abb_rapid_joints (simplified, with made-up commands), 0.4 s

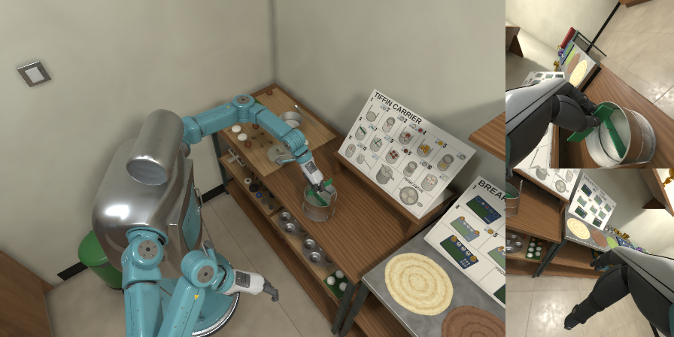R joints 64 74 -15 140 81 -102 53, 401 -313 1052, 0 0 -100, 100 0 0, 96, tips 15 -12 123, 21 106 124, 4 106 125. L joints 94 44 -84 94 76 -50 -4, 613 151 911, 19 7 -98, -59 81 -6, 0, tips 15 -38 125, 25 -51 126, 6 -53 125. Torso joints 226. Base. Camera 496 -633 1947, -10 65 -75, 99 5 -9
T_ROB_R: MoveAbsJ [63.9,74.3,-15.0,139.8,80.7,-102.1,53.0], v10, fine, tool0;
T_ROB_R: g_MoveTo 96.0;
T_ROB_R: Set_thumb [15.0,-12.0,123.1];
T_ROB_R: Set_index [21.2,105.7,124.2];
T_ROB_R: Set_middle [4.0,106.3,125.3];
T_ROB_L: MoveAbsJ [94.5,43.5,-84.4,94.3,76.5,-50.3,-4.0], v10, fine, tool0;
T_ROB_L: g_MoveTo 0.0;
T_ROB_L: Set_thumb [15.2,-38.4,124.7];
T_ROB_L: Set_index [24.6,-51.1,125.9];
T_ROB_L: Set_middle [6.1,-52.5,125.2];
Set_torso [225.6];
Set_base [0.0,0.0,0.0];

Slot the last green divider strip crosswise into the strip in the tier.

T_ROB_R: Set_index [21.2,105.6,124.3];
T_ROB_L: MoveAbsJ [89.4,43.1,-85.5,92.9,72.4,-45.7,-4.0], v150, fine, tool0;
T_ROB_L: Set_thumb [16.2,-49.6,120.4];
T_ROB_L: Set_index [22.6,-44.8,123.7];
T_ROB_L: Set_middle [6.0,-47.4,122.5];
Set_base [0.1,0.1,0.0];
